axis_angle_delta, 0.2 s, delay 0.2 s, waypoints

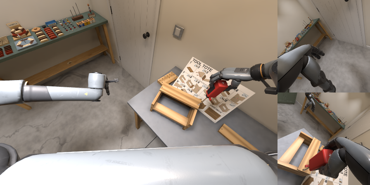R 406 -413 350, 1 -2 -100, 70 72 -1, 36, tips 11 21 122, 26 73 125, 6 73 124, -14 43 57. L 543 196 201, 0 1 -100, -95 -30 0, 96, tips 17 11 122, 29 -104 124, 6 -104 125, -18 -104 121. Base. Head -2 58. Camera 120 -3 782, 53 -2 -85, -4 -100 0

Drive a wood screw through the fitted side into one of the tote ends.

right position: 0.2 -0.3 0.1; rotation: -0.17 0.08 -0.98 0.5; gripper: 2.1; thumb: 0.9 4.1 -1.6; index: -0.2 -2.4 -0.7; middle: 0.0 -2.1 -0.9; ring: 0.0 -0.1 0.0
left position: 0.0 0.0 0.0; rotation: -0.20 0.67 -0.71 0.4; thumb: 0.0 0.0 0.0; index: 0.0 0.0 0.0; middle: 0.0 0.0 0.0; ring: 0.0 0.0 0.0
base: 0.0 0.0 0.0
head: -0.2 -0.3
